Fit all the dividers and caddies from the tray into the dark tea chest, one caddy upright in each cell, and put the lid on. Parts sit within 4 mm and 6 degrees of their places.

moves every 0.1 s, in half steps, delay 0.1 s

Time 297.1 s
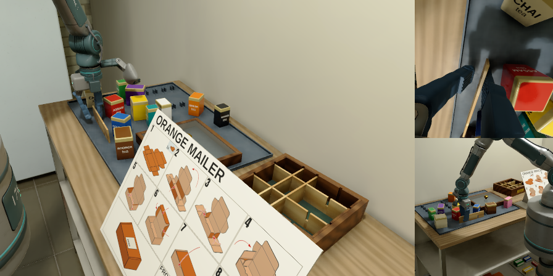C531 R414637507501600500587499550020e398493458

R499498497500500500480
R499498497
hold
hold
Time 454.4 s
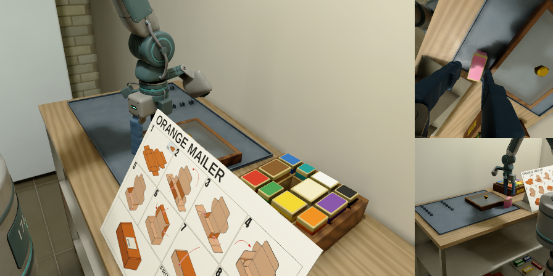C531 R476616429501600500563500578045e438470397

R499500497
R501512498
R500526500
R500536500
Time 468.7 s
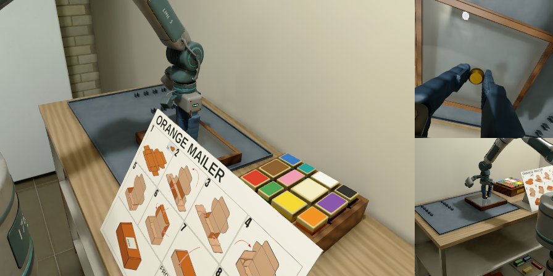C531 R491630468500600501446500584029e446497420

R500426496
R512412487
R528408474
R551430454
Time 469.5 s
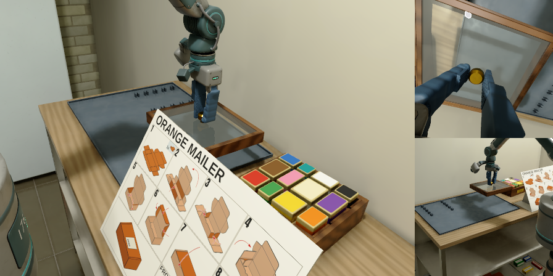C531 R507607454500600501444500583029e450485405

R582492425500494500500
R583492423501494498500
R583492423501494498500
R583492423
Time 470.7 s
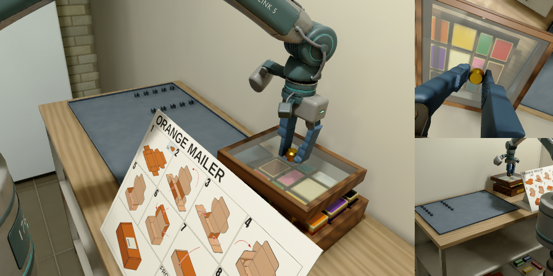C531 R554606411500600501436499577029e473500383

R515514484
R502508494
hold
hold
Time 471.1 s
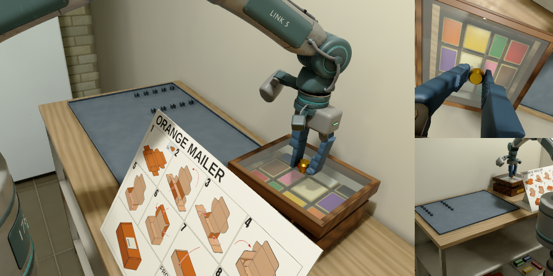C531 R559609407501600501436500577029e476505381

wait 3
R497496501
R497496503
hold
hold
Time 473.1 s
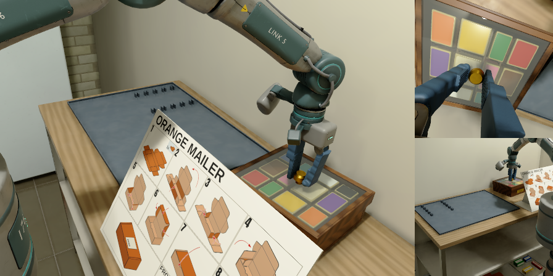C531 R559617407501600501436500577031e477509382

R498498499
R497488501
R496472500
R495452502500500500540
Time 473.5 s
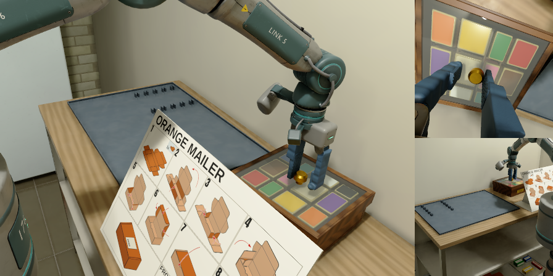C531 R559616407501600501436500577044e477509382

R495436502500500500540
R496420500500500500532
R494406498
R479406494
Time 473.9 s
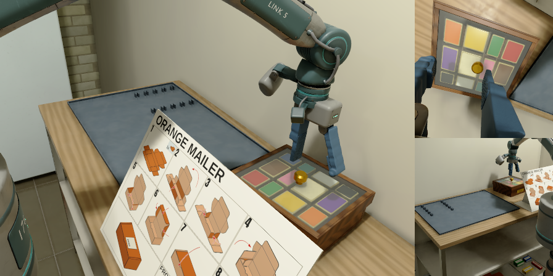C531 R558603407501600501436500577088e475503381

R458420487
R445440482
R445456482
R454472486
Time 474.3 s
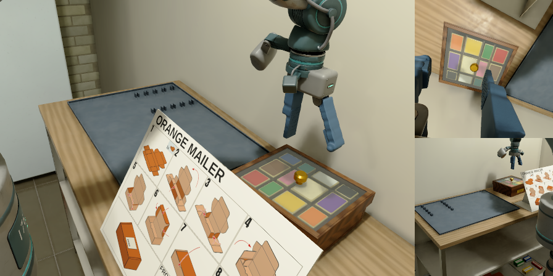C531 R550588405501600501436500577090e467489379

R465482490
R479488494
hold
R496496498
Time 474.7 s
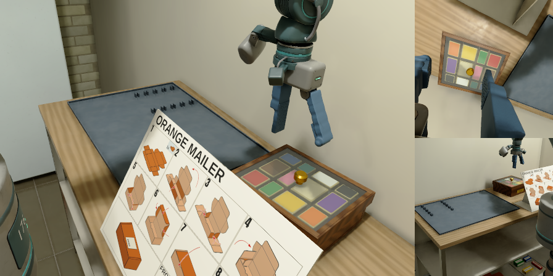C531 R544585403501600501436500577090e461481377

hold
hold
hold
hold
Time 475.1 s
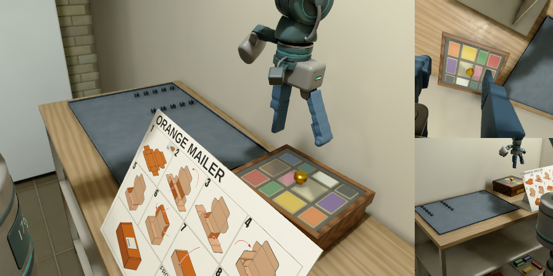C531 R544585403501600501436500577090e461481377

hold
hold
hold
hold
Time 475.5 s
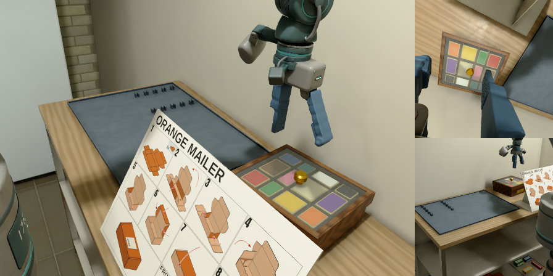C531 R544585403501600501436500577090e461481377

done
